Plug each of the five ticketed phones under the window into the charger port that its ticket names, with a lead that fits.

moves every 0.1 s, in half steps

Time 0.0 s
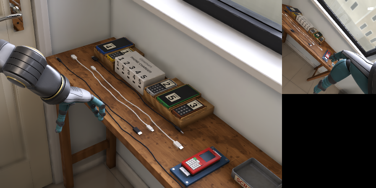C537 R468652425500600500585500553080t513490603i518589604m503590605e374597435

hold
B504500501
B514500503
B528501505
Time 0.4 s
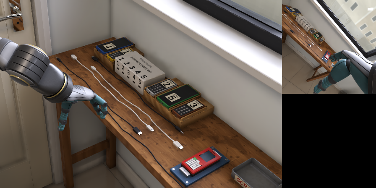C537 R471651428500600500585500553080t513490603i518589604m503590605e376597436

B542501507
R506502505 B552502509
B559502510
B562502511
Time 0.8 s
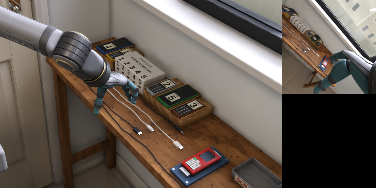C537 R488652442500600500583500555080t513490603i518589604m503590605e394597449

B562502511
B557502510
B549501509
B539501507
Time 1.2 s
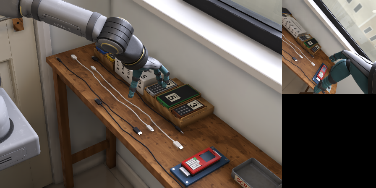C537 R509652462500600500581500558080t513490603i518589604m503590605e413597464

B526501504
B512500502
hold
hold
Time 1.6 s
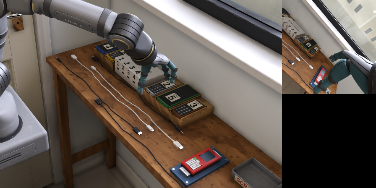C537 R513652465500600500581500559080t513490603i518589604m503590605e419597468

hold
hold
R501518510t500502501i500498501m500498500
R498540520t500507501i500493501m500492500
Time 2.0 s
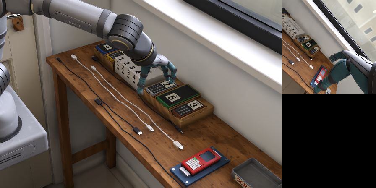C537 R513652465500600500581500559080t513490603i518589604m503589605e419597468

R494574536t500511501i500489501m500488500
R493598548t500512500i500488500m500488500
R490616559t500512500i500489500m500488500
R485624567t500512500i500489500m500488500
